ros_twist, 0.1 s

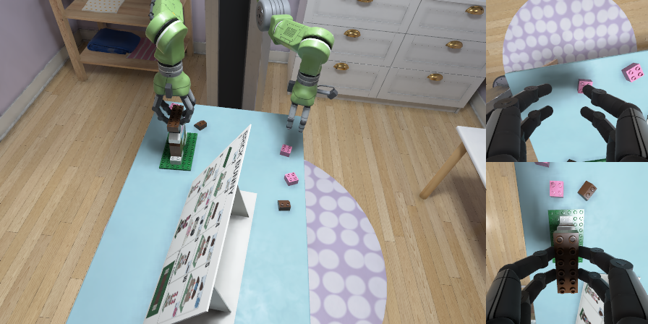R 541 128 864, 1 0 -100, -41 91 0, 24, tips 19 -20 145, 18 20 145, -18 20 145, -18 -20 145. L 330 431 825, 0 0 -100, 98 18 0, 43, tips 18 29 147, 18 -29 147, -18 -29 146, -18 29 146. Base. Camera 1116 583 1498, -61 -25 -75, -45 89 7

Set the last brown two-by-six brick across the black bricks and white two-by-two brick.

right_twist: {linear: {x: -0.004, y: 0.005, z: 0.044}, angular: {x: 0.00, y: 0.00, z: 0.00}}
right_gripper: {position: 0.009}
right_thumb: {thumb_x: 0.001, thumb_y: -0.072, thumb_z: 0.052}
right_index: {index_x: 0.000, index_y: 0.088, index_z: 0.099}
right_middle: {middle_x: 0.000, middle_y: 0.087, middle_z: 0.092}
right_ring: {ring_x: 0.000, ring_y: -0.086, ring_z: 0.091}
left_twist: {linear: {x: 0.056, y: 0.002, z: -0.038}, angular: {x: 0.01, y: -0.03, z: 1.05}}
left_gripper: {position: 0.043}
left_thumb: {thumb_x: 0.000, thumb_y: 0.000, thumb_z: 0.000}
left_index: {index_x: 0.000, index_y: 0.000, index_z: 0.000}
left_middle: {middle_x: 0.000, middle_y: 0.000, middle_z: 0.000}
left_ring: {ring_x: 0.000, ring_y: 0.000, ring_z: 0.000}
cmd_vel: {linear: {x: 0.000, y: 0.000}, angular: {z: 0.00}}
